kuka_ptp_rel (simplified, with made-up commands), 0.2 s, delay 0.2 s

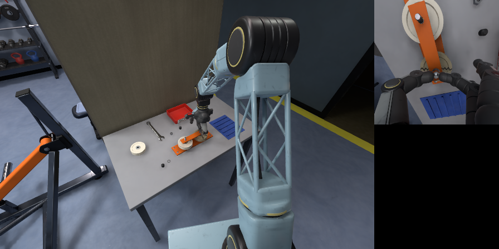R joints 5 33 6 106 -5 42 -3, 701 1 77, -1 0 -100, 99 13 -1, 9, tips 0 -18 158, 30 94 176, 0 14 160, -30 94 176. Torso joints 482. Camera 22 191 789, 72 -11 -69, -15 -99 0

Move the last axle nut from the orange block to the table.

PTP_REL {A1 1.12, A2 -0.17, A3 1.29, A4 0.03, A5 -0.65, A6 0.23, A7 -4.19}
GRIP(0.0)
